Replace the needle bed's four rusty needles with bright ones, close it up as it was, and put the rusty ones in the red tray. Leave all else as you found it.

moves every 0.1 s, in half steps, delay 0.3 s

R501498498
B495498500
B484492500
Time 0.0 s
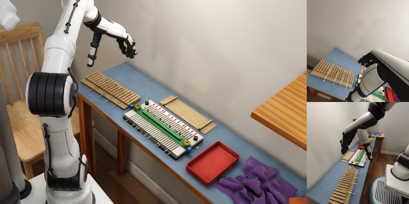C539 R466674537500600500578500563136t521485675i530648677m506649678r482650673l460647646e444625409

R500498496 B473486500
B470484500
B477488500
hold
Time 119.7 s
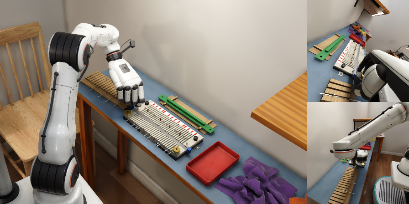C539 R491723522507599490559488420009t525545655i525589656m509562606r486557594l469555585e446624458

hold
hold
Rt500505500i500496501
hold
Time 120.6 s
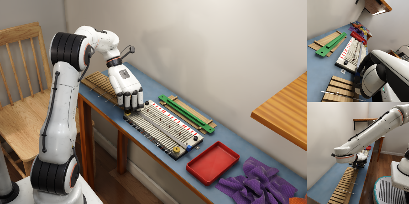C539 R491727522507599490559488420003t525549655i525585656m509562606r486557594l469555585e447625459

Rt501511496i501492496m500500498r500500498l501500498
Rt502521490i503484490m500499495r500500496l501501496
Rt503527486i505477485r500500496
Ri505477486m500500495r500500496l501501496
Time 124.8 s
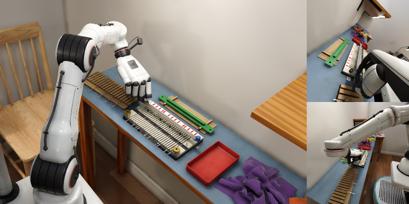C539 R501720531508599488559486421000t524551654i526581656m509564589r486560580l469559572e450630466

R516498513
R513496510501500498500
R510498507
R507498505
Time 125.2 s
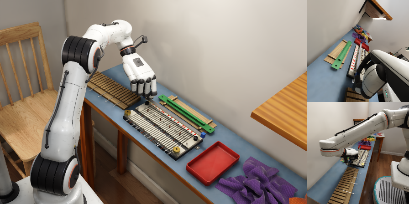C539 R505720535509599488559485421000t524551654i526581656m509564589r486560580l469559572e452634470

hold
hold
R501498498
hold
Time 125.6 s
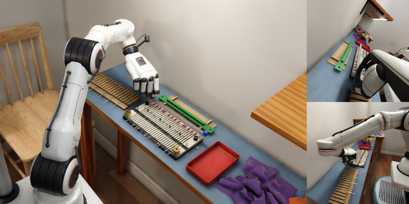C539 R507720537509599488559485420000t524551654i526581656m509564589r486560580l469559572e453635471

hold
R499500497
R499502497
R499504497500500500500
R499506497502500501500
R502510496
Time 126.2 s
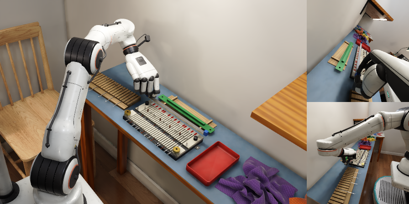C539 R508720537509599488559485420000t524551654i526581656m509564589r486560580l469559572e453635471

R502512496501500503500
R499512497
R499510497502500501500
R499508497
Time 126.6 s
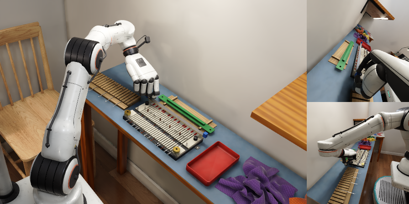C539 R508723537508599489559486420000t524551654i526581656m509564589r486560580l469559572e454635471

R501504498502500501500
hold
hold
R499500497500498500500t502519491i504480488r500501499
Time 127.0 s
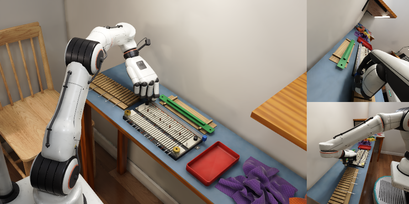C539 R507725537507599490559488420000t524551654i526581656m509564589r486560580l469559572e454635471

Rt501507497i502493496
Rt500499500i500501500r500499500
R499498497t500498500r500499500
R499488497t500497500i499502500
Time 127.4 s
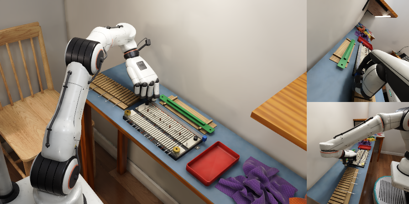C539 R507725537507599491560488421000t524551654i526581656m509564589r486561580l469559572e454635471

R502472496i499502500
R507452490500494500500t500495500i499506500m500499503r500500502l500499502
R513446480500484500500t500496500m500499508r500499502
R525464458500464500500t500497500m500497510r500498508l501497507
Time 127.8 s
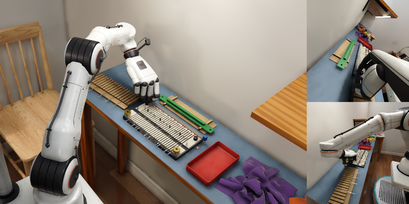C539 R507723537507599490560488421004t524548654i526583656m509564589r486560580l469559572e454634470

R537490440500448500500m500498510l501498505
R543504431502440501500m500500508
R545508428502438501500r500500503l501498504
R543506427502438501500m500501503r500500503
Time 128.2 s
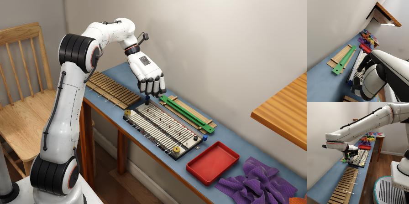C539 R513716529508599492578489438009t524544654i525589656m509561599r486558587l469556578e451624456

R545506428500436500500m500500502l501499503
R545506426500436500500r499500503l500500502
R543508427502438501500r499500503l500501502
R542508429502440501500
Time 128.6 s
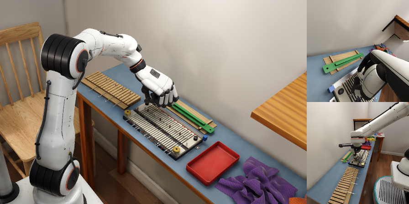C539 R523718514509600497598490482009t524544654i525589656m509562604r486557590l470554582e446614431

R540506432502442501500
R533504449503456499500
R521500468503474497500
R514500478501482498500
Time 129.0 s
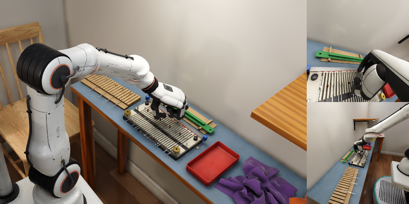C539 R532720499508600501596492528009t524544654i525589656m509561605r486557593l470555584e439611412

R513500480500484500500
R513502480500484500500
R513502480502484501500
R513500480502484501500
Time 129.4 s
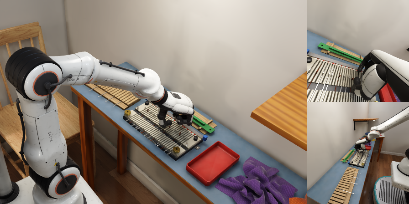C539 R535721494508600503589492545009t524544654i525589656m509561605r486558593l470555584e436611410

R513500480500484500500
R512500481500484500500
R512502481500484500500
R512502481500484500500
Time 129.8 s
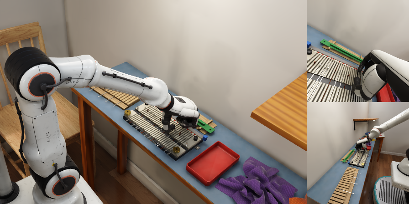C539 R538721490507600505583492555009t524544654i525589656m509561605r486558593l470555584e435611410

R512502483500484500500
R507500488502488501500
hold
hold
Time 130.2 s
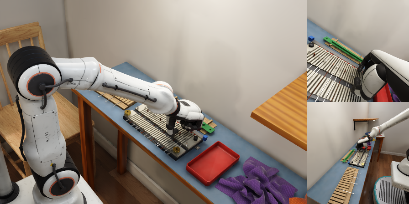C539 R541721486506600505575492565009t524544654i525589656m509561605r486557593l470555584e436611411

hold
R501498498
R501500498t500503500i500497500
R499508497t500505500i500495500
R499516497
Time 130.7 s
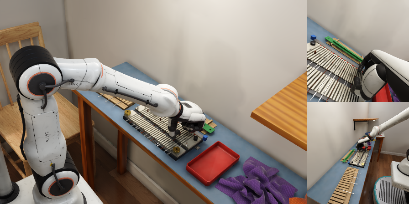C539 R541721485506600506574492567009t524544654i525589656m509561605r486557593l470555584e437611411

R499518497t500502499i500497498
R499516497t501509496i502490495m500500497r500500497l501501497
R493508495t500498500i500499500m499501500r500500501l501500500
R489502491t501504498i501494498m500501498r500500498l500500499
